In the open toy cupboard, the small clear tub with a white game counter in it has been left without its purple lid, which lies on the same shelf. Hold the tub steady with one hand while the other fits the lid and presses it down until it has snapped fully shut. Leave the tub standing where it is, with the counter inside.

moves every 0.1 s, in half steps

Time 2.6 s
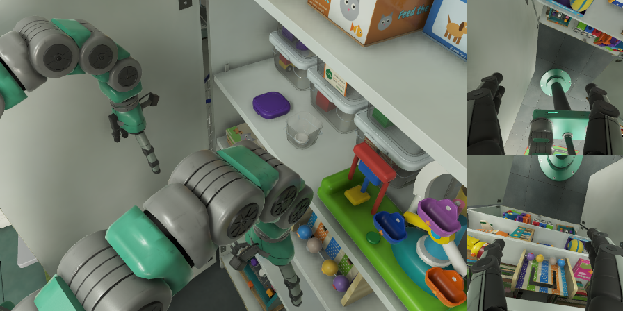C547 R513670340500600500432500573126t500425646i512574647m488574647e468594297 L440670418500600500568500427126t500575645i512426647m488426647e394594375

Lt500499500i500501500m500501500
R501494503505510496500t500506500i500494500m500494500 L504490501505502496500t500494500i500506500m500506500
R498488506511526490500t500512500i500489500m500489500 L509474501510506488500t500488500i500512500m500512500
R497478512520544484500i500489500m500489500 L519458503519510479500t500488500i500512500m500512500
R495472516528558483500t500510499i500490499m500490499 L527448506525512473500t500490500i500509500m500509500
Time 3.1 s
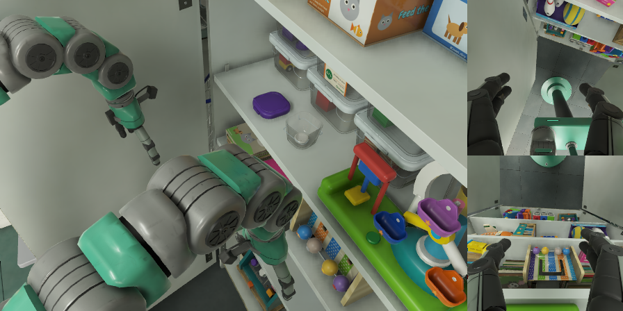C547 R513667342510599510451496587109t500436646i512563647m488563647e462592293 L444663418511599510564500423108t500563646i512438647m488438647e390591371

R494472520534564484500t500507500i500489500m500489500 L537448510526510472500t500499501i500501501m500501501
R494472524539564488500t500506500i500489500m500489500 L542454513526508472500t500504500i500501500m500501500
R493476529543562490500t500505500i500495500m500495500 L548462517525508473500t500501500i500502500m500502500
R494476532545562494500t500506500i500496500m500496500 L553468521522508474500t500498499i500503499m500503499
R495478533549558499500t500498500i500499500m500499500 L558476524520506477500t500498500i500499500m500499500
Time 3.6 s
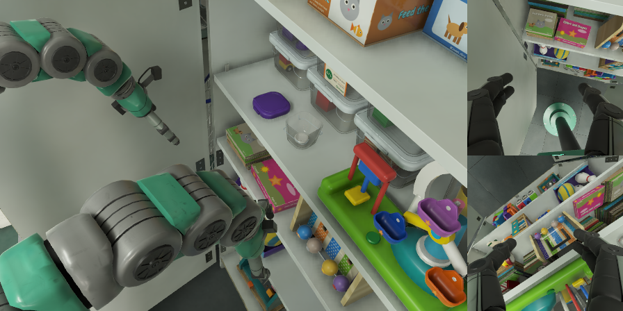C547 R512660350531589534506463593090t500445646i512552647m488552647e444589286 L457652424536589529558503419103t500562646i512442647m488442647e384588363

R496480538551556502500t500501501i500494500m500494500 L557482526519506479500t500493500i500504500m500504500
R495482540555554507500t500501500i500498500m500498500 L559486527516508479500t500498500i500500499m500500499
R498484544557550511500 L561490528514510483500t500496500i500504500m500504500
R499488545558548514500t500509500i500496500m500496500 L561494528512510486500t500492501i500507501m500507501
R500486548558546517500t500502500i500501500m500501500 L562494529512510486500t500501499i500499500m500499500
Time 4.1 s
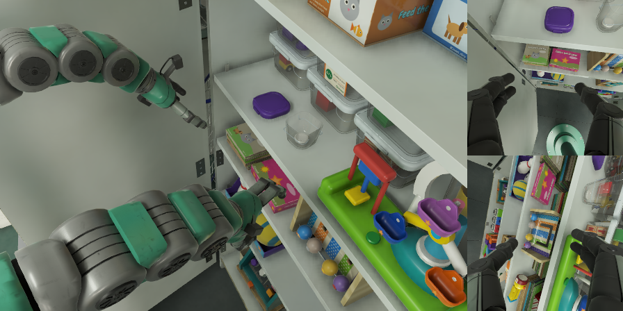C547 R512655361545571554546430554085t500447646i512549647m488549647e433592284 L472648431550579536553505415096t500557646i512444647m488444647e388591366

R500490550558542521500t500504500i500498500m500498500 L562496529512510486500
R504490555560540522500t500499499i500503500m500503500 L561496531512510486500t500505499
R505494558560538525500i500502500m500502500 L561498531509512487500
R505496558561536528500 L563500532507512490500
R507494562561534531500t500499500 L562500533507512490500i500499500m500499500
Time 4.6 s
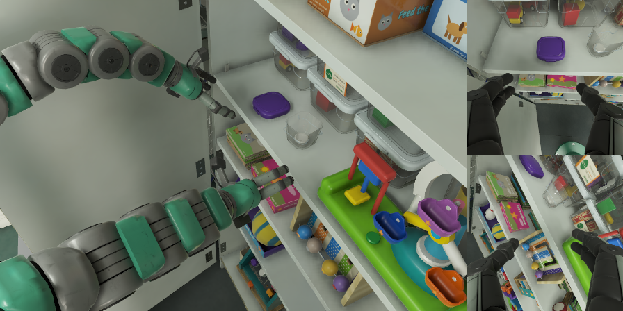C547 R514651378556545569574434484083t500449645i512550647m488550647e434597287 L491646440562569536544507410100t500560645i512442647m488442647e396596375

R509494566561534531500 L560500532508514491500
R513500568560534532500 L560500532508514491500
R513504571560532532500 L560500532505514492500
R513504568556530532500e588536527 L556502527504514493500
R511504560547526526500 L549502527504512493500
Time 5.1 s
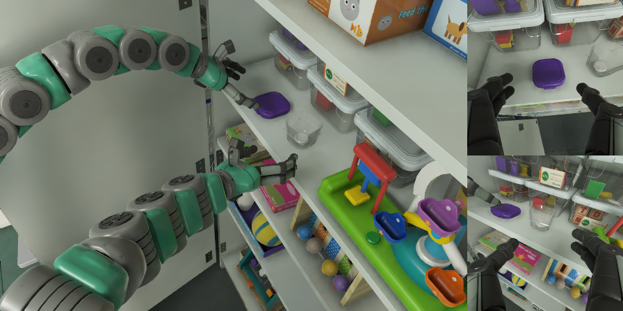C547 R518650394565528571576476440084t500448645i512550647m488550647e451603292 L506646447570564531533509406101t500560645i512442647m488442647e406604388

R510504550537522520500 L537500520503510495500
R508504539528516516500 L528500516502508497500
R505500522518510509500 L518502509
R501500510
R501498503
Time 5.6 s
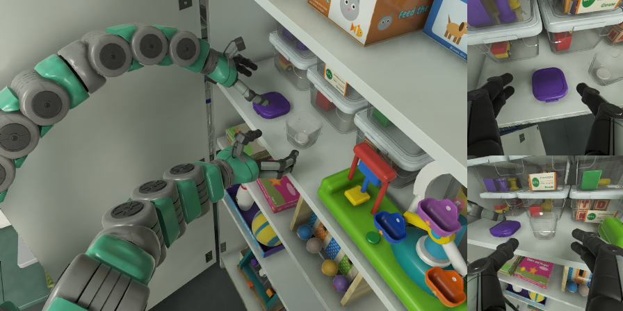C547 R520651402571521567569500428084t500448645i512550647m488550647e459609299 L512646451574562528527510404101t500560645i512442647m488442647e412609393

hold
Rt500501500 Lt500499500
R504508505502502497500i500499500m500499500 L507504500i500501500m500501500
R508520510508504491500 L516512501
R515530522512504486500 L526522505499500502500
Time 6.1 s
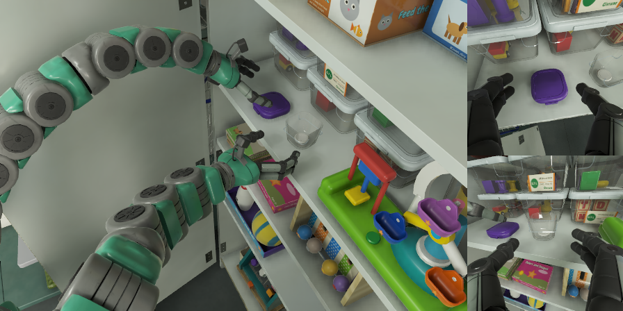C547 R521653403572517567568500427083t500449645i512550647m488550647e461612301 L514647451574562528528510404100t500559645i512442647m488442647e413610393

R522536531514504485500 L533528505498500503500
R533532541512504489500 L537534505498500503500
R544518543 L536538507498500503500
R543514540502502497500 L526534508
R538506532 L517532507
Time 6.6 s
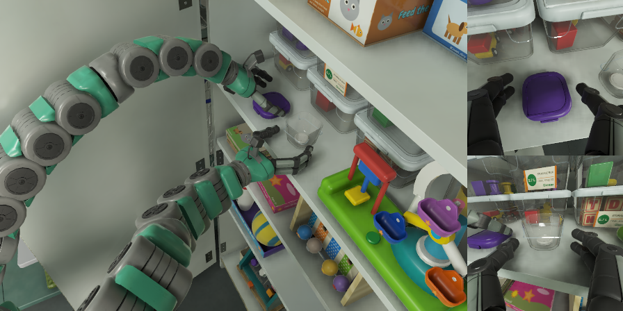C547 R531659414575505565565500424083t500449645i512549647m488549647e469624314 L523657453572564526527509404100t500559645i512442647m488442647e423617395

R527504525 L509526504
R520502518 L505518503
R513500509 L503512502
hold
hold
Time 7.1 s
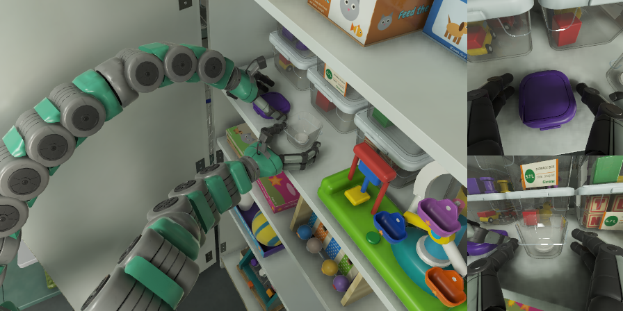C547 R535660418575505565565500424083t500449645i512549647m488549647e471626318 L524660453572564527527509404100t500559645i512442647m488442647e424619396

hold
Rt500506500i500494500m500494500 Lt500494500i500506500m500506500
Rt500511500i500489500m500489500 Lt500489500i500512500m500512500
Rt500511500i500489500m500489500 Lt500489500i500512500m500512500
Rt500508500i500488500m500488500 Lt500492500i500512500m500512500
Rt500505500i500489500m500489500 Lt500506500i500512500m500499500
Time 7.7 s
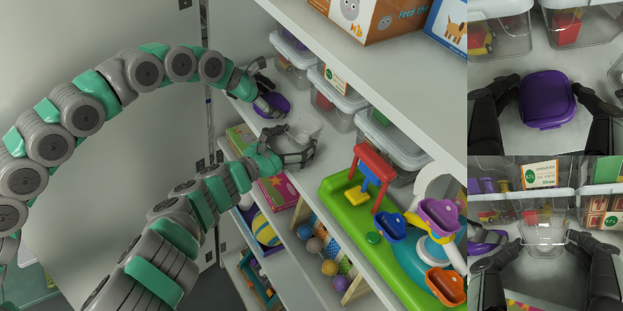C547 R535660418575505565566500424063t500459646i512540647m488538647e471626318 L524661453572564527527509404081t500551645i512454647m488451647e424619396

Rt500498500i500501500m500495500 Lt500503500i500501500m500502500
Rt500503499i500499499m500499499 Lt500496501i500502500m500506500
Rt500510499i500496499m500497499 Lt500484500i500508499m500515499
Rt500516498i500490499m500493499 Lt500483499i500510499m500515499
Ri500489499m500491499 Lt500485499i500510499m500517499
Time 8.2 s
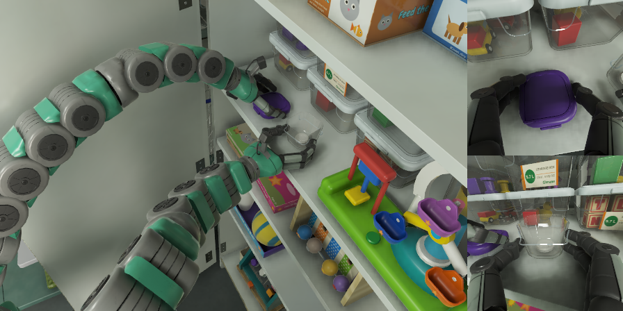C547 R535660418575505565566500424061t500459645i512538647m488536647e471626318 L524661453572564527527509404076t500550646i512462646m488452646e424619396

Rt500515498i500488498m500489498 Lt500486499i500506499m500519499
Rt500514498i500487498 Lm500520499
Li500502500
hold
hold
L500484500t500474497i500510498m500531496
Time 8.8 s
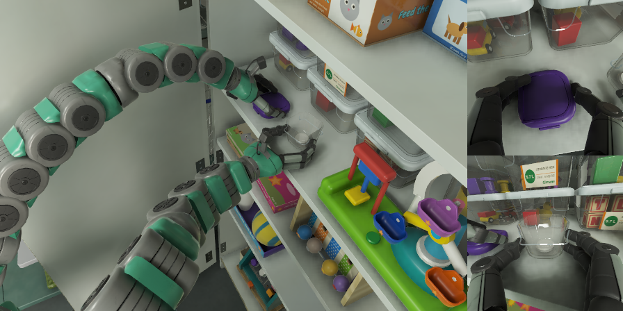C547 R535660418575505565566500424059t500460645i512538647m488536646e471626318 L524661453572564527527509404070t500548645i512470645m488451646e424619396

L500460500500498500500t500459490i500521494m500542492
L507440490500494500500t500455487i500524492m500546489
L516428472500486500500t500454485i500520493m500551487
L527442448500482500500t500457486m500557485
L537462429501484498500i500504500
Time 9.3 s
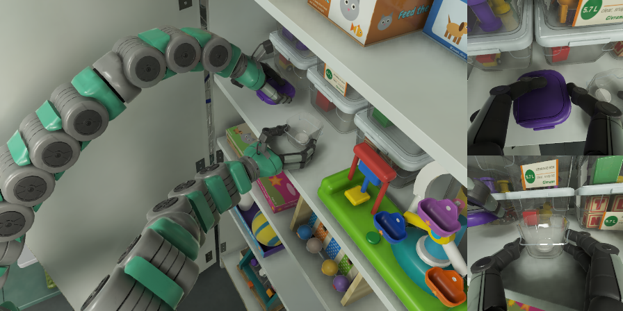C547 R535660418575505565565500424059t500460645i512538647m488536646e471626318 L527646447569564533536509407053t500540644i512496638m488445646e429615389

L542486418500486500500t500462489i500498502m500553490
L543498416500488500500t500465491i500495503m500550491
L542502422500490500500t500469492i500494502m500548492
L536502430500492500500t500472493i500494502m500547493
L528502447500494500500t500474495i500495502m500545494
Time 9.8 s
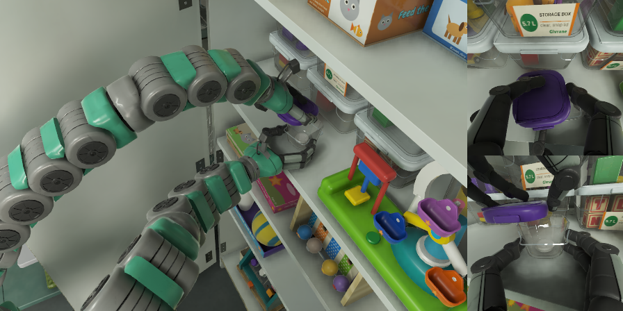C547 R535660418575505565565500424059t500460645i512538647m488536646e471626318 L538645426565564540546509411055t500540644i512491640m488444646e437613372

L521500461500496500500t500473494i500497501m500550491
L513500477t500470493i500501500m500552490
L504500491t500466491i500504498m500554489
Lt500464490i500506498m500556488
L500500500i500504498
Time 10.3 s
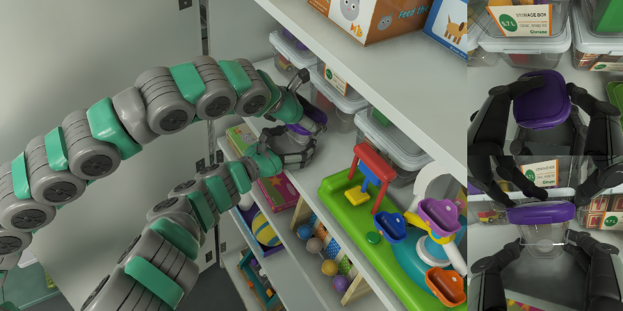C547 R535660418575505565566500424059t500460645i512538647m488536646e471626318 L541645421564564541547509412055t500540645i512492640m488445646e439614368

Lt500466491i500501500m500555489
L500502500500496500500t500467491i500498500m500550491
L501504498500488500500t500469492i500497501m500548492
L501506498500488500500i500497501m500550491
L501510498t500470493m500552490
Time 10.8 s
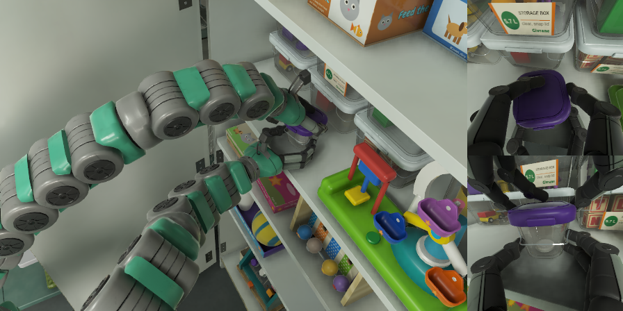C547 R535660418575505565565500424059t500460645i512538647m488536646e471626318 L541646420562564545552509415055t500540645i512491640m488444646e441614366

L499512502
L499512502t500468492i500501500m500553489
L500510500
L500508500t500467491m500554489
L500510500
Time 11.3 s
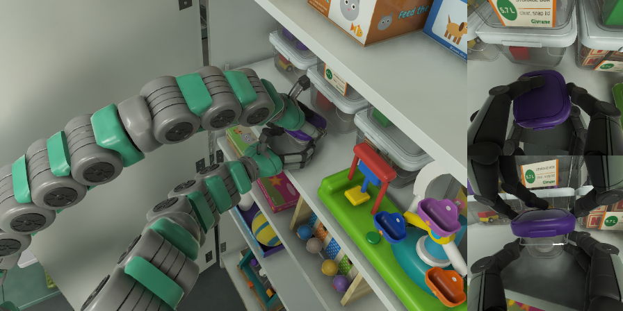C547 R535660418575505565566500424059t500460645i512538647m488536646e471626318 L541649420562564545553509416055t500540645i512492640m488445646e440615365

L500512500
L499514502
L499518502t500468492i500499500m500553490
L501522503
L501526503
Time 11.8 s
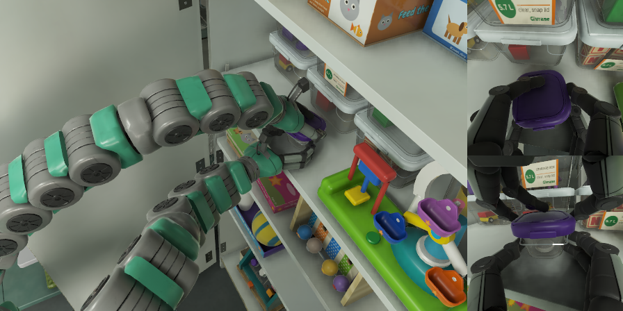C547 R535660418575505565566500424059t500460645i512538647m488536646e471626318 L541650420562563546553510415055t500540645i512492640m488445646e440614365

L501530503t500469492m500552490
L501532503t500466490m500548492
L501538503
L502500501499500502500t500465490i500501500m500549492
L500500500500500500500
